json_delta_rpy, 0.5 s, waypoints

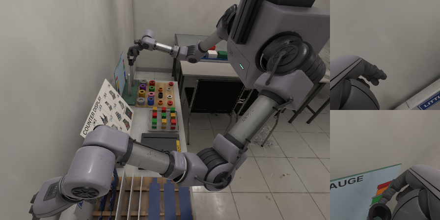R 581 -546 1062, 25 23 -94, 63 -78 -2, 17, tips 14 24 124, 22 68 126, 5 45 63, -12 43 55, -28 39 52. L 615 441 1146, 0 -2 -100, -100 1 0, 96, tips 15 12 123, 26 -105 124, 5 -106 125, -16 -106 122, -40 -102 103. Base. Camera 402 605 1633, -7 -73 -68, -100 3 7

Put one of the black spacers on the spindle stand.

{"right": {"position": {"x": -1.1, "y": 1.5, "z": -86.2}, "grip": 0.02, "thumb": {"thumb_x": 4.0, "thumb_y": 14.0, "thumb_z": -3.0}, "index": {"index_x": -1.0, "index_y": -13.3, "index_z": -3.5}, "middle": {"middle_x": 0.0, "middle_y": 0.1, "middle_z": 0.0}, "ring": {"ring_x": 0.1, "ring_y": 0.0, "ring_z": -0.1}, "little": {"little_x": 0.0, "little_y": 1.0, "little_z": -1.0}}}
